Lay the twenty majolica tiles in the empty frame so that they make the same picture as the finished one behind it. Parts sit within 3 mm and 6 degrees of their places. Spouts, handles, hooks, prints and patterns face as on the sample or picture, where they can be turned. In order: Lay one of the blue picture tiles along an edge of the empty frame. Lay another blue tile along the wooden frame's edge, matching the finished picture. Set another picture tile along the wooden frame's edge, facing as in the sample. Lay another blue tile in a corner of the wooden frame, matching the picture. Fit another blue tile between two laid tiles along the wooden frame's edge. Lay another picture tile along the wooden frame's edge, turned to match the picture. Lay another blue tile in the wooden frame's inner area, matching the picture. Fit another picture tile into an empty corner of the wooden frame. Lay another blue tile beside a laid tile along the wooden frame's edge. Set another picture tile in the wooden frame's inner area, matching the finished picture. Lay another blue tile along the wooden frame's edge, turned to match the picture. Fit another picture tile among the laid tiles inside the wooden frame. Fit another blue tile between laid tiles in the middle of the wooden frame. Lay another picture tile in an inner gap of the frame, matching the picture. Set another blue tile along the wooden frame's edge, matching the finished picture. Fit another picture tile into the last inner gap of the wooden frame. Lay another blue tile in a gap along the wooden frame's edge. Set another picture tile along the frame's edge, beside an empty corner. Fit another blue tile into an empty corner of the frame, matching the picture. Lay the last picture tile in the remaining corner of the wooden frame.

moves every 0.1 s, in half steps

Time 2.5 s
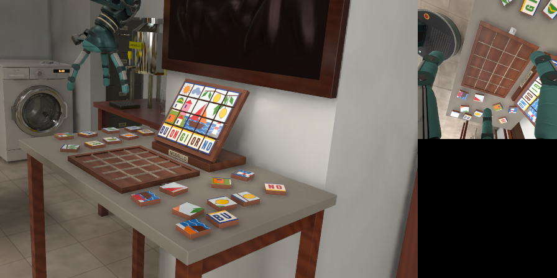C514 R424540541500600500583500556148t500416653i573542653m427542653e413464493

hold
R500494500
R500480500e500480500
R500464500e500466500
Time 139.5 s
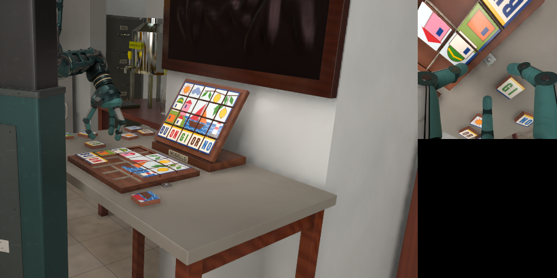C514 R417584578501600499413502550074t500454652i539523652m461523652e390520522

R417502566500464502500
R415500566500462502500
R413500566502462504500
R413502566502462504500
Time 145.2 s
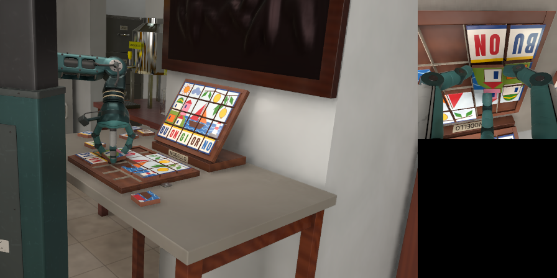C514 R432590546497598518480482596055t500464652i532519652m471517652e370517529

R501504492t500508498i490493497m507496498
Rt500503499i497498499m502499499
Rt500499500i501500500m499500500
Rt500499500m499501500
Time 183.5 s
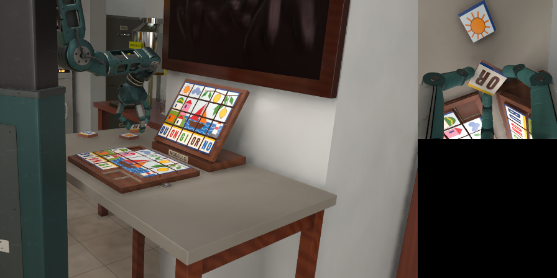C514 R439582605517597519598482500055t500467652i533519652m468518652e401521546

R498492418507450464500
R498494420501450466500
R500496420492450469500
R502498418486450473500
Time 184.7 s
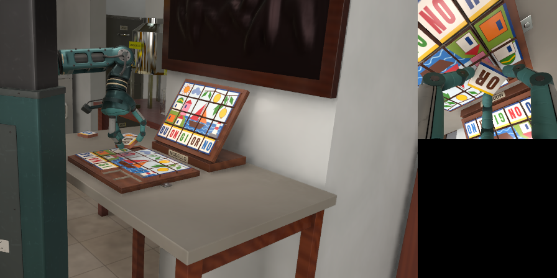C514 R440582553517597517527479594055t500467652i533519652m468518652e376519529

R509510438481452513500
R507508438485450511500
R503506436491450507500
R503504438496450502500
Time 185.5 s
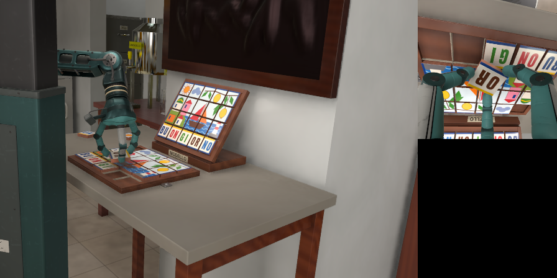C514 R440585527502599512460489591055t500467652i533519652m468518652e367517540

R503504460500466494500
R501504462502468494500
R501504466500474496500
R500504472500478496500
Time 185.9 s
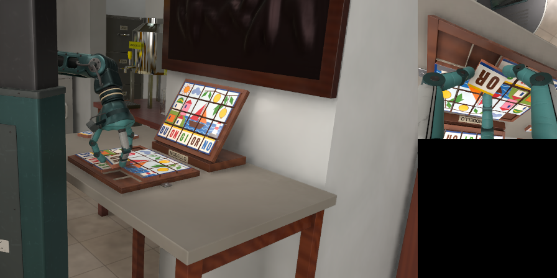C514 R441586519502599514439490579055t500467652i533519652m468518652e368517549

R500504480500484496500
R501502486498490498500
R500502494
hold
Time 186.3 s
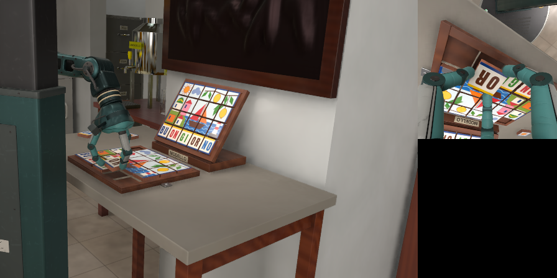C514 R441586516503599514433492573055t500467652i533519652m468518652e370517551

hold
hold
R500512500500498500500
R500522500
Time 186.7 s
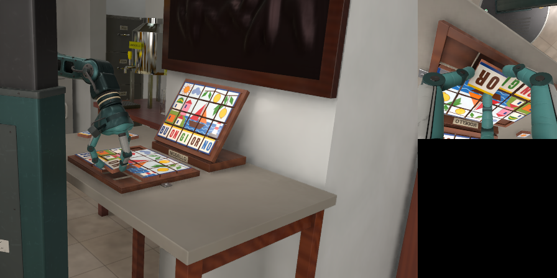C514 R441588516503599514432491573055t500467652i533519652m468518652e370517551

R502522498
R500516498
R500508496
R498502494t500505498i490495497m510495497
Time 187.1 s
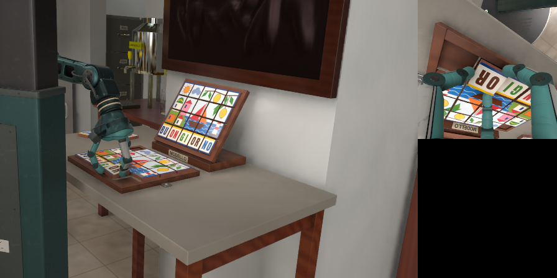C514 R441591515503599514432491573055t500467652i533519652m468518652e371517551

R498502496t500502499i497498499m503498499
Rt500499500i501500500m499500500
R500502500t500499500i501501500
Rt500498500i502501500m499501500
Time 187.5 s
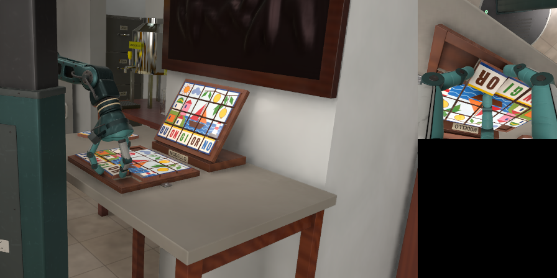C514 R441591515503599514432492573058t500466652i534519652m467519652e372517551

R500502500502500500500t500497500i502501500m498501500
Rt500493500i505503500m496503500
Rt500493501i506503501m495503500
Ri507504501m498501500
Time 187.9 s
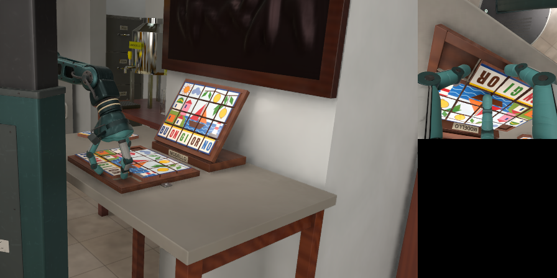C514 R441591515503599515432491573067t500459652i536521652m462522652e372518551

hold
Rt500499500i507504501
R498498500
R498478500
R500460504i501500500
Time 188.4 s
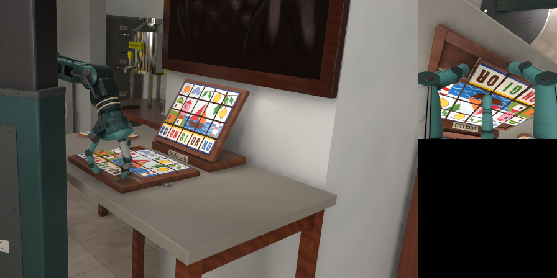C514 R441589515503599515432491573073t500457652i542524653m463522652e372517552

R505468516498496498500i496498500
R507486535498490498500t500497500i498499500m498501500
R512494553496486500500i498499500
R517496569496482500500
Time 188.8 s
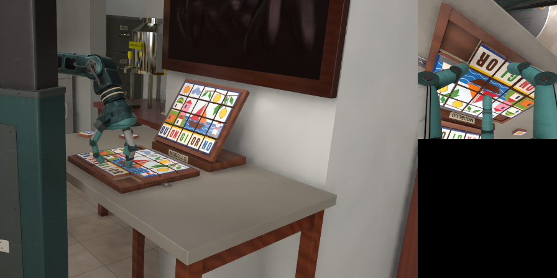C514 R442585522502599513427493568073t500455652i540523653m462522652e367516548

R518496584496478498500
R519498592496476498500
R519500596494472498500
R517500600496470498500
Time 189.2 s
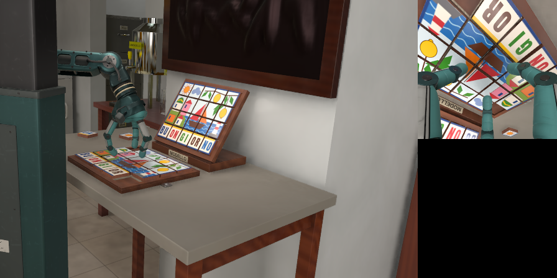C514 R446584541502600508416497554074t500455652i539523653m461522652e367517533

R508500603496468498500
R500500602496466500500
R484500603496462500500
R470500602496460500500
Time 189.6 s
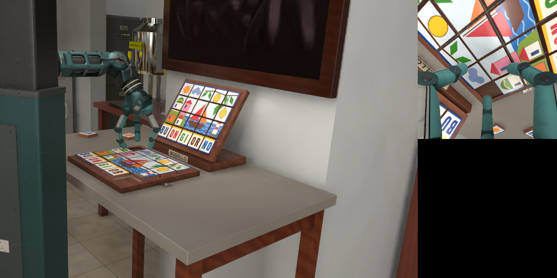C514 R446584563501600504405500531074t500455652i539523653m461522652e377519525

R460500601496460500500
R454500601498462500500
R454500603498462502500
R456500605498464502500
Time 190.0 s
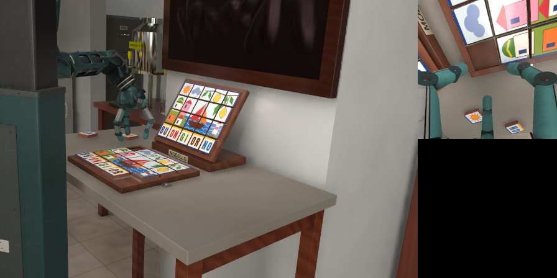C514 R437584585502600501400502502074t500455652i539523653m461522652e388520527

R462502605500466502500
R468502606500466502500
R474506604500466502500
R478510603500468502500
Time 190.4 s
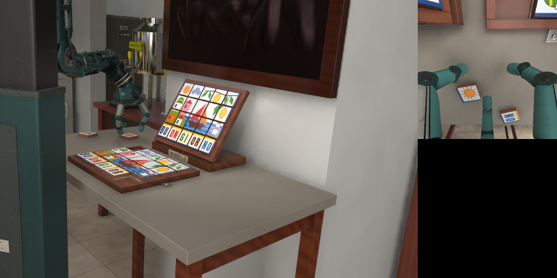C514 R430585609501600500403501476074t500455652i539523653m461522652e394521541

R485514589500474502500
R490516573500480500500
R494516554502486500500
R497514536502490500500
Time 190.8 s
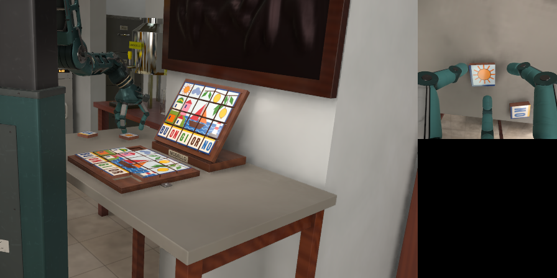C514 R427589625501600499408500460074t500455652i539523653m461522652e397520555

R499508518
hold
hold
hold
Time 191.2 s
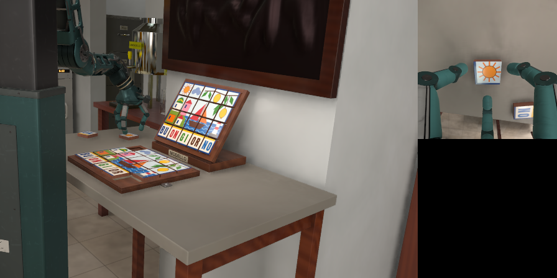C514 R427590628501600500409500458074t500455652i539523653m461522652e398519557

R502518498
R502534498t500504500i495497499m505497500
R500528500t500502500i498499500m502499500
R500516500t500507500i494497500m506497500
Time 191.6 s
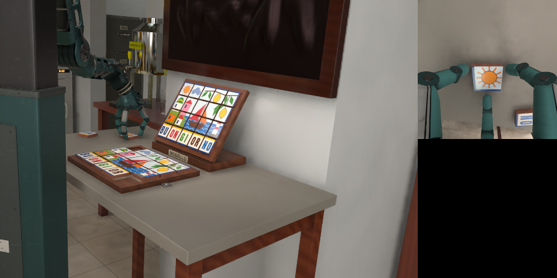C514 R428595627501600500409500459069t500457652i537521652m464521652e398519558

R500506500t500510500i492495500
Rt500505500i496498500
Rt500499500i501500500m504498500
Rt500499500m504498501
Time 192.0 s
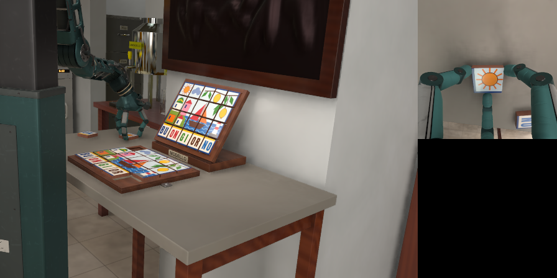C514 R428595627501600500409501459060t500462653i534520653m468519652e398519558

Rm504498500
Rt500504499i495497499m502499499
R500496500t500509498i490494497m507496497
R500482500t500512497i485492496m511494496
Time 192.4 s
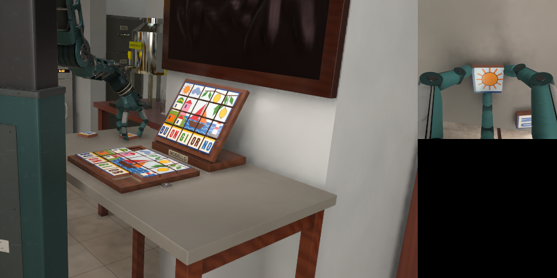C514 R428595627501600500409501459056t500463652i533519652m471517652e398519558

R500466498500502500500
R501464488
R502470474500502502500
R505474454500504502500
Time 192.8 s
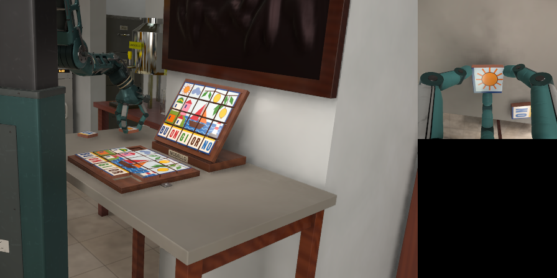C514 R428588625500600500408500460055t500463652i532519652m472516652e397520554

R509478436498506500500
R510484419498508500500
R513492407496510500500
R516498401494512502500
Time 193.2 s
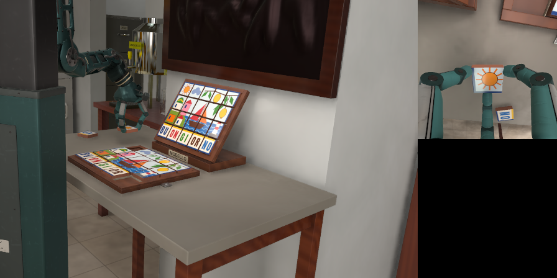C514 R430584607500600499406499465055t500463652i532519652m472516652e394521539

R519500403492512501500
R529502408490510501500
R541504415490510501500
R546506427490510501500
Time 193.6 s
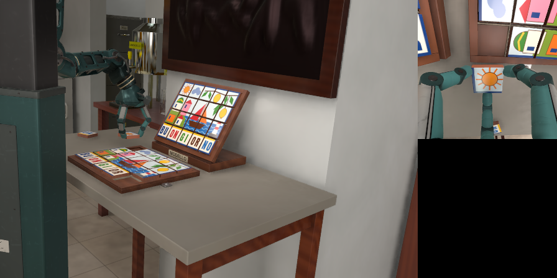C514 R436585587498600493404496473055t500463652i532519652m472516652e388521529

R542508443490508501500
R533506460492506501500
R522504476494504500500
R511502487
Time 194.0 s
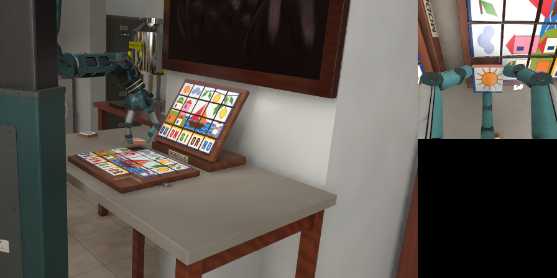C514 R443586577496599487403493479055t500463652i532519652m472516652e387521530

R504500496
R500500500498500500500
hold
hold
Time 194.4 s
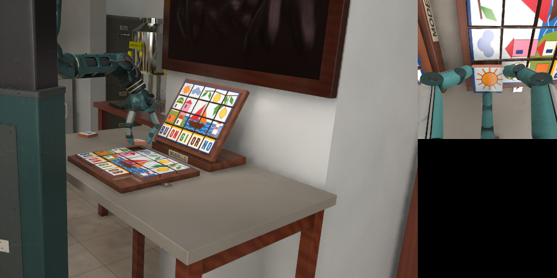C514 R444586576496599486403493479055t500463652i532519652m472516652e387521530

R500512500
R502524500
R502524500
R500516502
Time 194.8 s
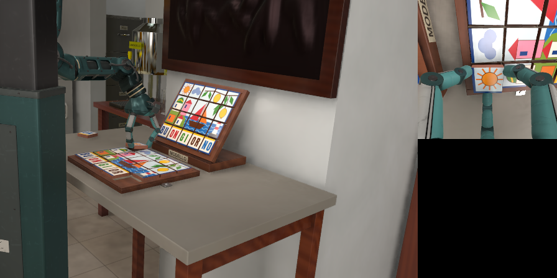C514 R444590576496599486403493479055t500463652i532519652m472516652e387521531

R500508506
R499502508t500508498i490495497m507496498
R500500504t500503499i497498499m502499499
Rt500499500i501500500m499500500
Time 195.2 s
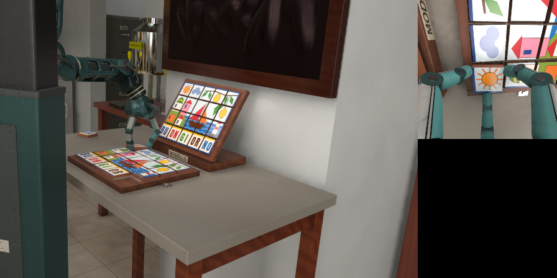C514 R444591577496599486402493479056t500463652i533519652m471517652e388521531

Rt500498500m499501500
Rt500498500i501501500m498501500
Rt500498500i502501500m498501500
Rt500495500i504502500m495503500
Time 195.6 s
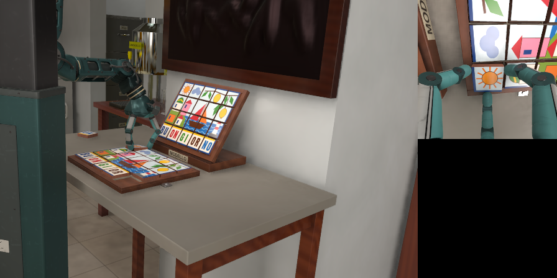C514 R444591577496599486402493479061t500460652i535520652m469518652e388521531

Rt500495500m494503500
Rt500496500i501501500
Rt500499500m496502501
Rt500501500m496502501
Rm496502501
Rm496502501
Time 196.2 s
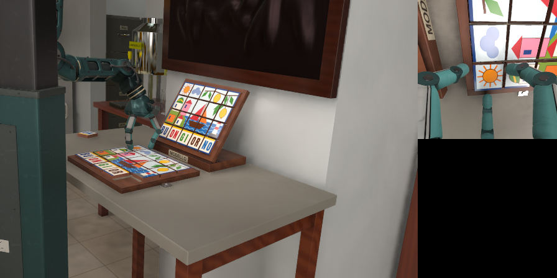C514 R444591577496599486403493479068t500457652i537521652m464521652e388521531

hold
Rm499501500
Rm501499500
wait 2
R500478500
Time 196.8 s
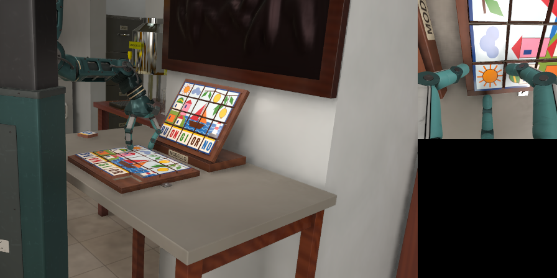C514 R444591577496599486403493479070t500457652i537521652m462522653e388521531

R498460502
R485468511502496500500
R470484524506488500500t500497500i502501500m498501500
R455494539508480501500
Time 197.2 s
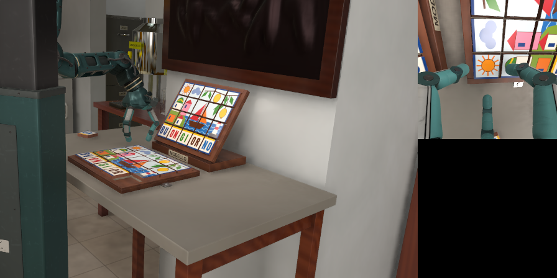C514 R441585580497599488403494474070t500457652i537521652m462522653e387521529

R440496552508474501500t500498500
R429496561508468503500
R421498566510464503500
R418500570510464501500
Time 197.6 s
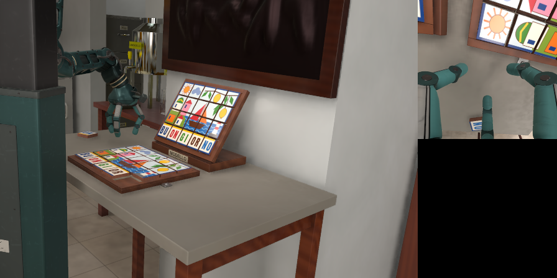C514 R426584593499600494412496452074t500455652i539522652m461523653e390520526

R418502570508464501500
R418502570506464502500
R418502570506462502500
R418504572506462500500
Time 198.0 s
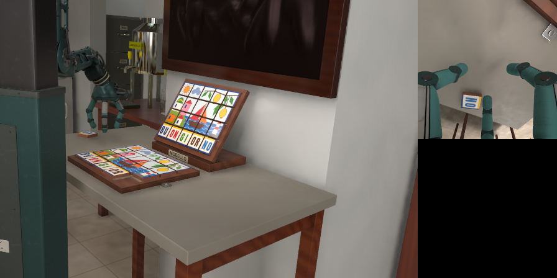C514 R408584609500600498429499430074t500455652i539522652m461523653e394521532

R421508568504464500500
R431514561502470502500
R444518548502476502500
R461518533502482502500
